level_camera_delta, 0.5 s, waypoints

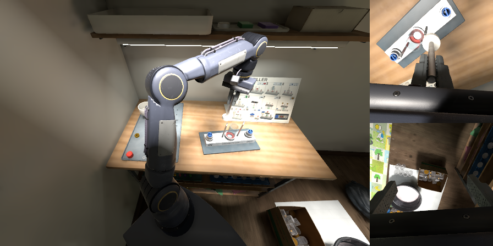R 493 405 -55, 0 100 0, -32 0 95, 110. L 212 347 450, 0 100 0, -78 0 63, 11. Base. Head 43 47. Camera 647, 0 73 68, 100 0 0

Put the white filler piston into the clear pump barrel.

R501500500501500500500 L557537489500500500498 B500500500
